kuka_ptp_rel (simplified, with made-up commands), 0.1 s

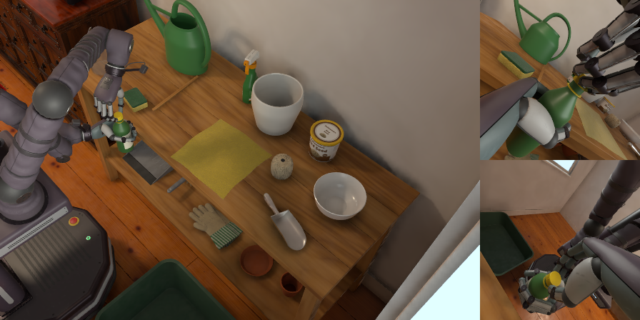R joints -1 25 30 96 -17 109 -161, 459 -162 959, -1 3 -100, -93 -37 0, 20, tips 15 22 140, 21 59 141, 4 54 142, -12 49 136, -27 52 121. L joints -81 61 -28 130 32 -65 89, 480 -199 863, 42 -89 -19, -91 -42 -3, 5, tips 16 -25 137, 20 -48 139, 4 -42 137, -12 -46 134, -28 -68 120. Torso joints 394. Camera -29 -1220 2106, 45 43 -79, 71 -70 2

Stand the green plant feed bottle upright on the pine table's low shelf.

R: PTP_REL {A1 0.01, A2 0.07, A3 -0.01, A4 0.05, A5 -0.03, A6 -0.11, A7 0.02}
R: GRIP(4.9)
L: GRIP(0.0)
